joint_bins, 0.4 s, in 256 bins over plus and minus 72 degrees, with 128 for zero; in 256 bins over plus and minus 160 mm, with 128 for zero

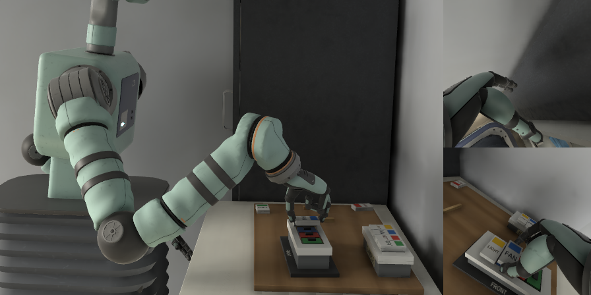R joints 26 37 11 112 87 -110 55, 501 -302 944, -2 32 -95, 100 7 1, 26, tips 13 12 104, 12 64 105, 5 38 53. L joints -50 -4 -7 118 23 -26 84, 200 216 673, 63 -58 -52, -28 -79 54, 81, tips 13 10 103, 18 -89 104, 3 -89 105. Torso joints 238. Base. Camera 417 -1433 1301, -7 98 -20, 100 7 0

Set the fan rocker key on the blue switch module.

126 126 128 128 125 131 124 35 128 128 128 128 128 128 128 128 128 128 128 128 128 128 128 128 255 128 128 128 128 128 128 128 128 128 128 128 128 128
